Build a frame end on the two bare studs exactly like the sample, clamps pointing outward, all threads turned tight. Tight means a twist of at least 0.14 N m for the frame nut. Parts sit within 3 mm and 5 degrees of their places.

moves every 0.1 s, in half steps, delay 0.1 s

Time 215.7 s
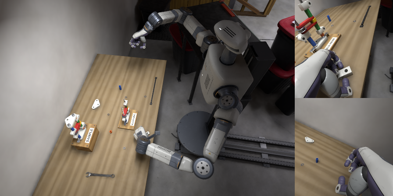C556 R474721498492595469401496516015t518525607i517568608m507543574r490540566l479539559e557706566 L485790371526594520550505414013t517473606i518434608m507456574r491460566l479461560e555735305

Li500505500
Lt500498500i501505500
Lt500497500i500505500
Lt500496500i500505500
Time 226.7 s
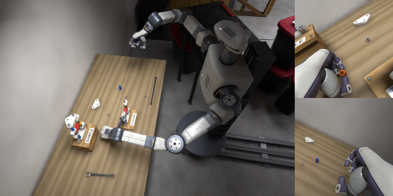C556 R474721498492595469401496516015t518525607i517568608m507543574r490540566l479539559e557706566 L427791377503597525594505467008t518471606i518439608m506456574r490460566l479461560e525735334

Li501505500
Li501506500
Li500506500
Li500503499
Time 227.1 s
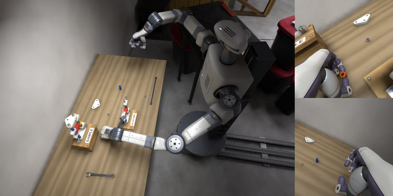C556 R474721498492595469401496516015t518525607i517568608m507543574r490540566l479539559e557706566 L427791377503597525594505467008t517474606i519445609m506456574r490460566l479461560e525735334

Lt500496499i500502498l500500499
Lt501494498i501503497m500500497r500500497l500500498
Lt501493498i501505497l501500497
L500496500t501494498i502507496m500500497
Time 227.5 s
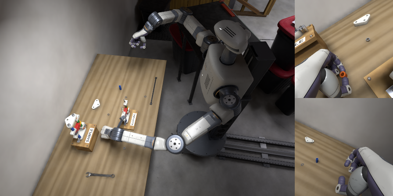C556 R474721498492595469401496516015t518525607i517568608m507543574r490540566l479539559e557706566 L427791377503597525594505467006t517471607i519444608m506456572r490460564l479461558e525735334

L500488500t500497499i501507497m500500497r500500497l501499497
L504472500500502500500t499499498i500506497m500500497
L508452502500504500500i500506497m500500497r500500497l500500498
L512432512500512500500m500500497r499499498l500499498
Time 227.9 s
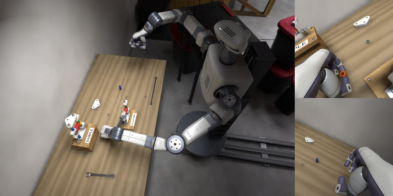C556 R474721498492595469401496516015t518525607i517568608m507543574r490540566l479539559e557706566 L427788377504597525594505466005t518470607i518444609m506456568r491460561l479460555e526734333

L516416526500520500500e496462488
L519410536500526500500e490460496
L517406540500530500500e486460506
L517406542502530500500e480464514
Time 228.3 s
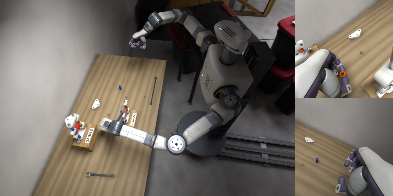C556 R474721498492595469401496516015t518525607i517568608m507543574r490540566l479539559e557706566 L431771382507597524588505453006t517471607i518444609m506456566r490459559l479459553e525728330

L515404540502530500500e480458518
L517406538500528498500
L521406540500526500500
L531412541500524500500
